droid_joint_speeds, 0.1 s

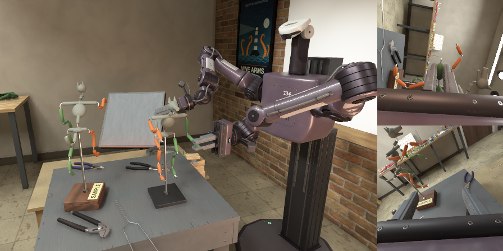R joints 137 45 -133 124 -56 -52 -167, 604 -231 1018, 95 -19 -26, -28 -88 -39, 80. L joints 120 37 -129 120 -28 -76 -118, 624 138 1000, 100 8 -2, 1 9 100, 10. Torso joints 582. Base. Camera 1003 791 1281, -45 -85 -28, -88 47 0

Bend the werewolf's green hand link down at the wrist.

[0.00, 0.00, 0.00, 0.00, 0.00, 0.00, 0.00, 0.27, -0.03, 0.04, 0.05, 0.00, 0.00, 0.03, 0.02, 1.00, 0.000, 0.000, 0.000, 0.00]
